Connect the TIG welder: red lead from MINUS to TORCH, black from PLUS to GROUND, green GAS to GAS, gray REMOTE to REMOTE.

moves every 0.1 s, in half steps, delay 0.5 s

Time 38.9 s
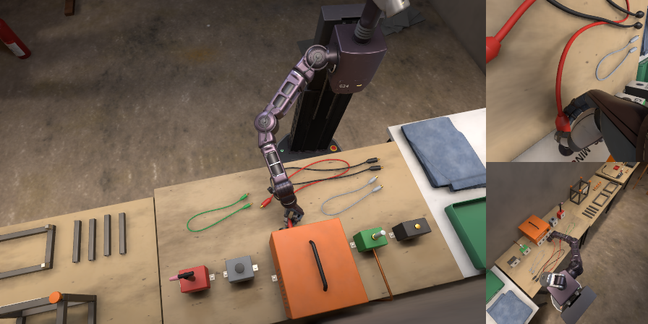C564 R538804328479568430581552527017t513525604i520554605m505554606r491536547l482535542e515744412

hold
hold
hold
R503496497496502498500
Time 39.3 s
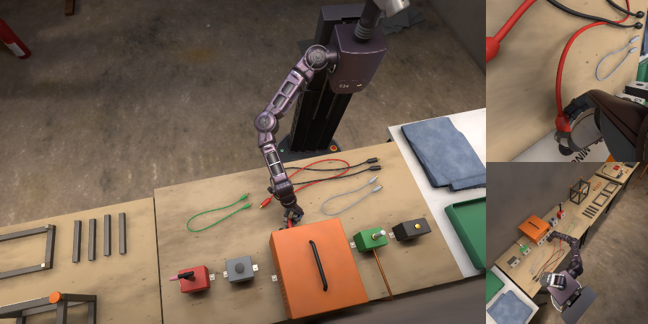C564 R538804328479568430581552527017t513525604i520554605m505554606r491536547l482535542e515744412

R505496493493506498500
R505496490493506498500
R505498488
R505498490
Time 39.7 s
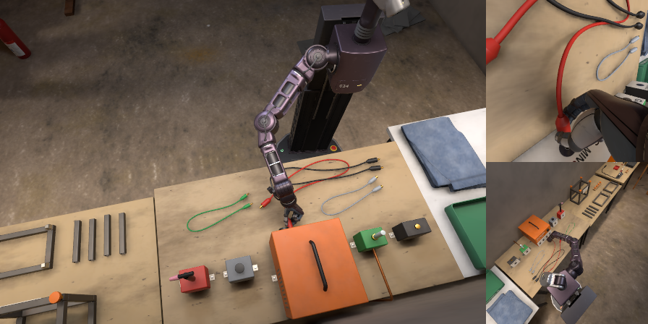C564 R538805328479568430581552527017t512525604i520554605m506554606r491536547l482535542e515744412

hold
Rt500520493i499491497m499487494
hold
hold
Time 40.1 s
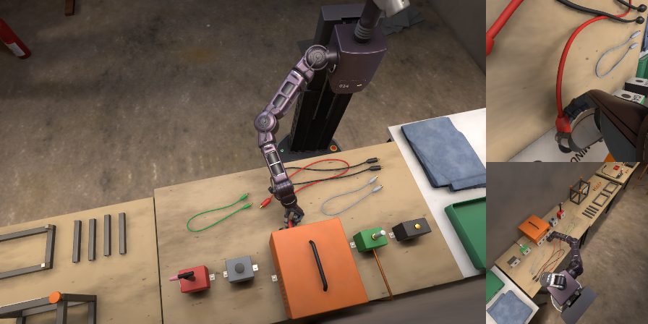C564 R538804326478566428582552522017t512525604i520554605m506554606r491536547l482535542e515745413

hold
hold
R503498500
hold
